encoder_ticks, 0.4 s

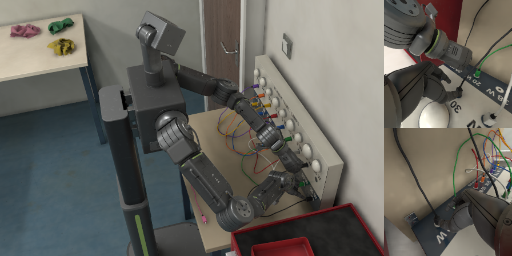R joints 34 50 -63 95 40 -35 -64, 543 -235 76, 72 -29 -63, 0 91 -42, 14, tips 14 21 104, 13 57 106, 6 37 56, -9 35 50, -18 34 45. L joints 64 -8 -86 71 29 -64 -28, 543 -179 193, 72 29 -63, 0 91 42, 13, tips 15 -22 104, 13 -57 106, 6 -37 56, -9 -35 49, -18 -34 44. Torso joints 845. Base. Camera -56 -1212 1440, 14 73 -67, 97 -24 -6
2433,2622,1330,3131,2505,1650,1316,14,14,21,104,13,57,106,6,37,56,-9,35,50,-18,34,45,2771,1952,1074,2855,2374,1321,1730,13,15,-22,104,13,-57,106,6,-37,56,-9,-35,49,-18,-34,44,845,0,0,2048

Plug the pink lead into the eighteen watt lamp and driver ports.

2422,2635,1338,3170,2485,1630,1341,14,13,21,104,13,58,106,6,37,62,-9,34,54,-18,33,49,2791,1951,1054,2878,2389,1304,1759,14,14,-21,104,12,-57,106,5,-37,63,-9,-34,53,-18,-33,50,846,0,0,2048
